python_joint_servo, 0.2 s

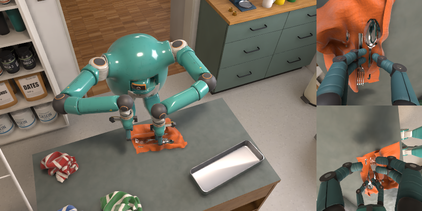R joints 112 69 -63 110 104 -100 -96, 465 -170 964, -1 0 -100, -97 25 1, 26, tips 0 -22 130, 12 21 131, -12 21 130. L joints 120 35 -77 85 -83 90 66, 505 -29 895, 0 1 -100, 98 -18 0, 12, tips 0 15 145, 12 -14 147, -12 -15 147. Torso joints 386. Base. Camera 1274 -280 2101, -62 20 -76, 32 95 -1
right.servo_j([1.951, 1.201, -1.096, 1.928, 1.811, -1.738, -1.678])
right.gripper.move(0.026)
right.move_thumb(0.000, -0.022, 0.130)
right.move_index(0.012, 0.021, 0.131)
right.move_middle(-0.012, 0.021, 0.130)
left.servo_j([2.091, 0.607, -1.347, 1.487, -1.446, 1.567, 1.150])
left.gripper.move(0.012)
left.move_thumb(0.000, 0.015, 0.145)
left.move_index(0.012, -0.014, 0.147)
left.move_middle(-0.012, -0.015, 0.147)
torso.move(0.386)
base.move(0.000, 0.000, 0.000)

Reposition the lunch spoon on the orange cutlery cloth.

right.servo_j([1.951, 1.200, -1.096, 1.927, 1.811, -1.738, -1.678])
right.move_middle(-0.012, 0.021, 0.131)
left.servo_j([2.087, 0.607, -1.348, 1.488, -1.449, 1.564, 1.150])
left.gripper.move(0.013)
left.move_index(0.012, -0.014, 0.146)
left.move_middle(-0.012, -0.015, 0.146)
